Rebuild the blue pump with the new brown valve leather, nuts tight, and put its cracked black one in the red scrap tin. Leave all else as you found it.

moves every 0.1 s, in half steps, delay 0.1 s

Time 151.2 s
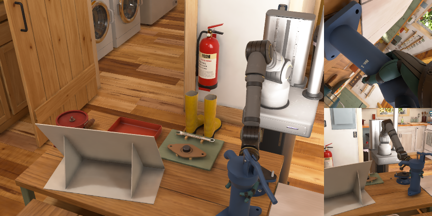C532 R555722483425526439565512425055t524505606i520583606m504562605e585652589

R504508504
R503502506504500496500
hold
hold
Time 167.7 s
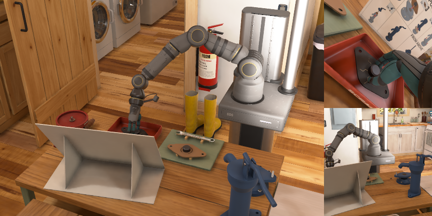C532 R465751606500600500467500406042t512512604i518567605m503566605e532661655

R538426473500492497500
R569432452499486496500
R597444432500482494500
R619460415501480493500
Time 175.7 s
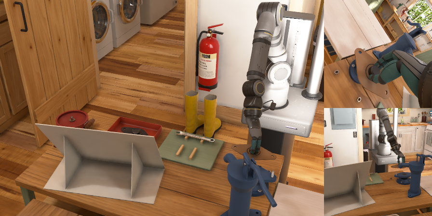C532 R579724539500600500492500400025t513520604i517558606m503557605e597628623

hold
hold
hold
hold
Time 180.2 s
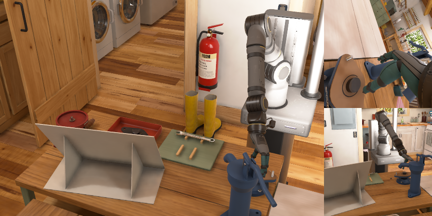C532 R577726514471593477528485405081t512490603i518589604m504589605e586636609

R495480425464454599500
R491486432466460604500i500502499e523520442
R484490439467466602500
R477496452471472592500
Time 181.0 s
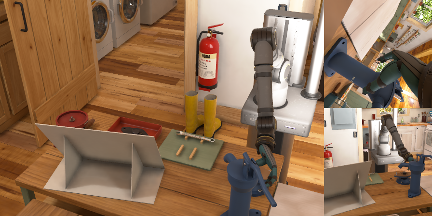C532 R572721496428533439565501424081t512490603i518585605m504590606e589642595

hold
hold
hold
hold
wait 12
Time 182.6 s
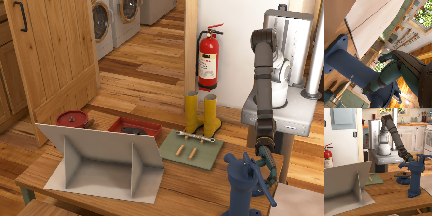C532 R571721496427529438565503424081t512490603i518586605m504590606e589643594

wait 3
R486506489
R470512479
R454518467
R443522458
R437522456
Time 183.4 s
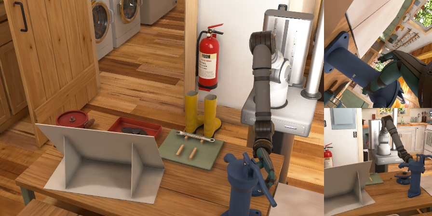C532 R568723493427529438565503424081t512490603i518586605m504590606e588646593

R436518454
R442514460
R451510464
R466506475
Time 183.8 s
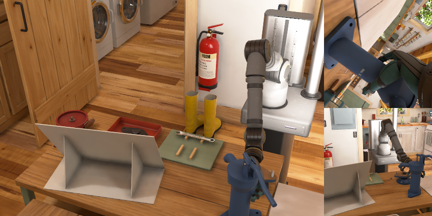C532 R558726485427529438565504424081t512490603i518587605m504590606e582654588

hold
Ri500502499
Rt500509502i500499500m500497500
Rt500511502m500495500
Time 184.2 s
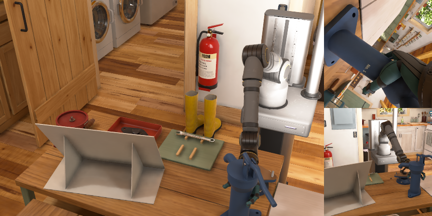C532 R556726483427529438565504424081t512490603i518588605m504590606e582656588

hold
R496498501t500506500m500496500
Rt500499500m500496500
Rm500496500
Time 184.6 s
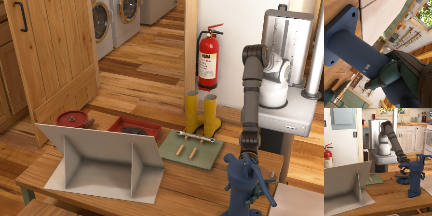C532 R556726483427529438565504424073t513499604i518587605m504584605e582656588

Rm500496500
Rm500495500
Rm500495500
Rm500495500
Rm500495500
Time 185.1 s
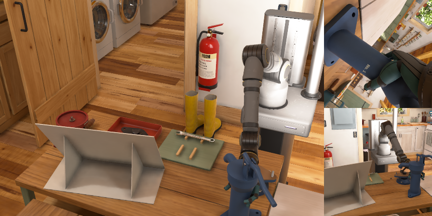C532 R556726483427529438565504424073t513497604i518586605m504577605e582656588

Rm500495500
Rm500495500
Rm500495500
Rm500495500
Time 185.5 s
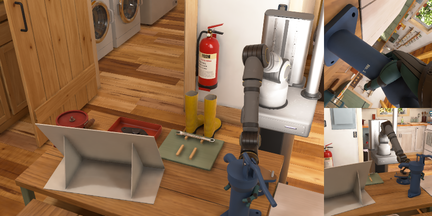C532 R556726483427529438565504424070t513497604i518586605m504572605e582655588

Rm500495500
Rm500495500
Rm500495500
Rm500495500
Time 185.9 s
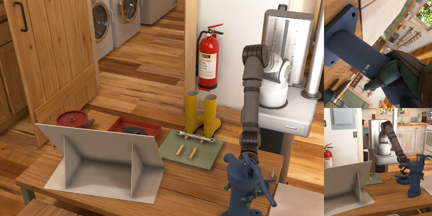C532 R556726483427529438565504424067t513497604i518586605m504566606e582655588

Rm500495500
Rt500508501i500496501m500498499
Rt501523501i499486503m500494498
Rt502537497i499477503m500489496
Rt502539495i499475502m500487495
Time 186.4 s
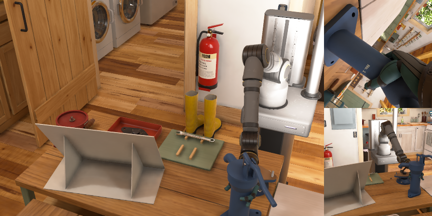C532 R556726483427529438565504424061t513500605i518584606m504563605e582656588

Rt501536495
Rt501533495m500487495
Rt501532496
hold
R494498503500500500500
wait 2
R493494502500500503500
R493488502503498506500
R493482502506498508500
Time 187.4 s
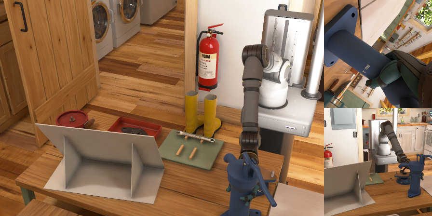C532 R556726483427530438566503425054t513505604i518582606m503562605e581656588

R493472502504498510500t499533496i499478502m501488496
R494458503504498510500
R494442503503498508500
R497414503t498534495i499477502m500490496
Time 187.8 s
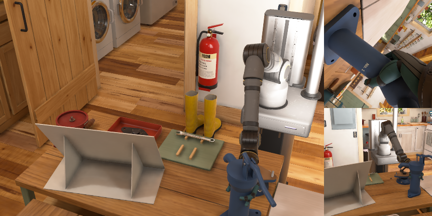C532 R556726483427529438566508425054t518505605i518582606m504561605e583654588

R501388504499500504500
R509370517500506503500
R516364530500512500500
R528376552501522499500
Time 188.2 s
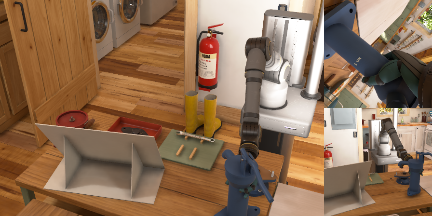C532 R555712483425526439565510425054t525505604i520581607m504562606e588645594

R535396570501530499500
R541416587501540499500e591432555
R545434600501546499500e587444557
R545454608501552499500e577454556
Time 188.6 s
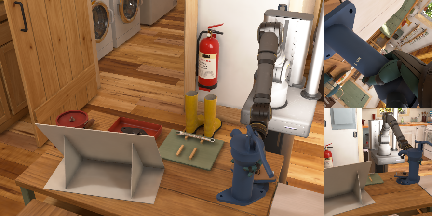C532 R560699493417525450554510416054t525505604i520581607m504562606e600634602

R547472615503554497500e566466553
R547482618503556497500e556474549
R547488618506556497500
R542492611506552497500
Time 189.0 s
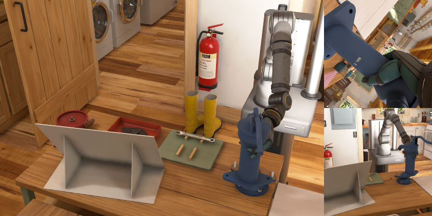C532 R566696510407525473529508405054t525505604i520581607m504562606e609629609

R539494597506544497500
R531496575503530497500
R522496552503518497500
R512494531
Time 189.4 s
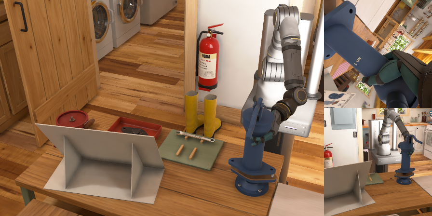C532 R572696524404526494509509401054t525505604i520580607m504562606e612628613

R507492518
hold
R502490507
hold
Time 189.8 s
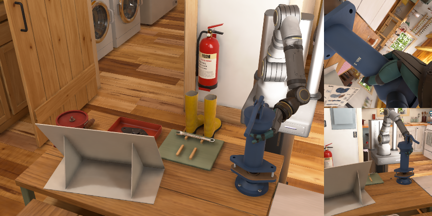C532 R573697527403526496506510401054t525505604i519580607m504562606e613628614

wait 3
R502488507
hold
hold
R502488507
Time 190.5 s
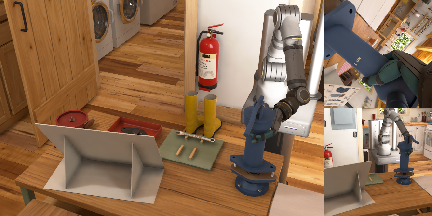C532 R572697527403525496506510401054t525505604i519580607m504562606e613628614

hold
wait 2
R504488501
R506488500503500494500
R508490497504500493500
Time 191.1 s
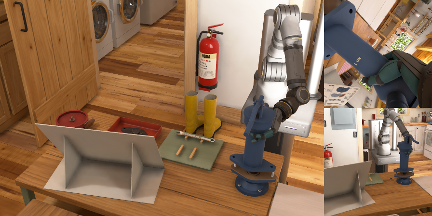C532 R573697528403525496506510401054t525505604i519580607m504562606e613628614

R508490497
R507490498
R504490501503500494500
R503488503503500491500
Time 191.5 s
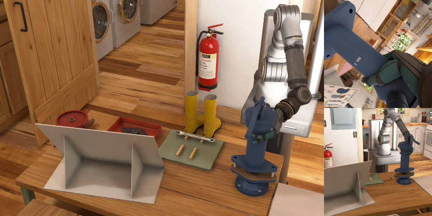C532 R574697527404527497506511401054t525505604i519580607m504562606e613628614

hold
hold
hold
hold
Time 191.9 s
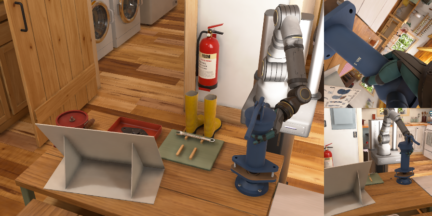C532 R574697526404528497507511401054t525505604i519580607m504562606e613628614

R501492504
R500496503501498496500
R501500504
R501504504
R501504504
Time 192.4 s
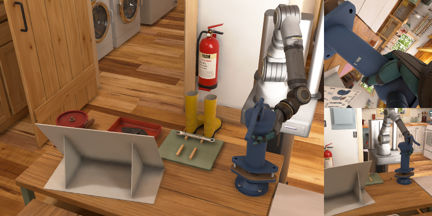C532 R574699526404529496507512401054t525505604i519580607m504562606e613628614

R503504503
R503504503
R501504504
hold
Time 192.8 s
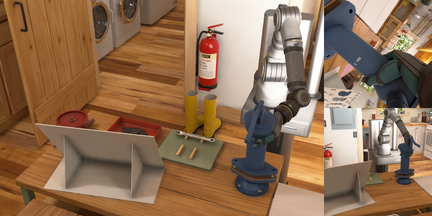C532 R574701526404528496508511401054t525505604i519580607m504562606e612628612

hold
R501490504
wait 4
R503486503
hold
hold
hold
R503492506
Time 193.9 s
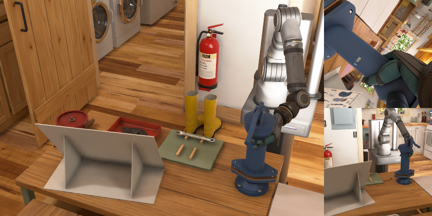C532 R574702526404528496508512401054t525505604i519580607m504562606e612629611

R503498506
R503506506
R501510504
R501510504
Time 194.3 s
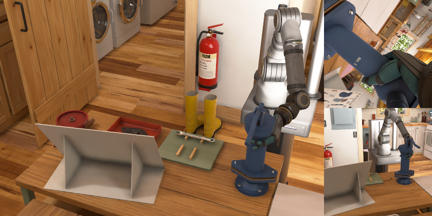C532 R574703526404528496508511401054t525505604i519580607m504562606e612629610

R501508504
hold
hold
hold
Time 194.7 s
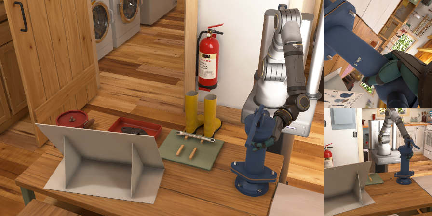C532 R574705526404529496508511401054t524505604i518580607m503562606e612629609

hold
R497508503501500501500t496517500i499490502m500494498
Rt501500500i501500500m501500500
Rt500499500i500501500m500501500
Rt501499500i501501500m500502500
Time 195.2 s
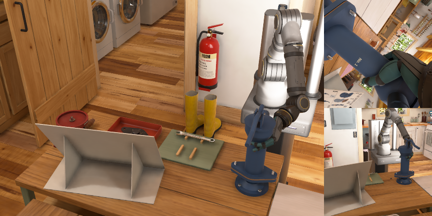C532 R574705526404527496507510401057t524503604i518581607m503563606e612630608

Rt501500500m500502500
Rt501499500m500503499
Rt496492501i500502500m500513499
Rt492486499i499504499m500522499
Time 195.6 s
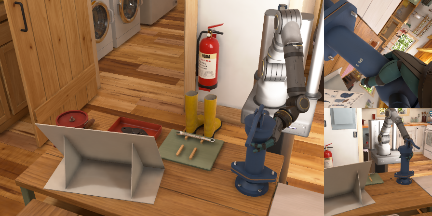C532 R574706527404528496507511401062t524501604i519583606m503566606e612630608

Rt489486497i499506498m500522500
Rt488491496i499506498
Rt490495497i500505498
R499498499t493498498i500502500
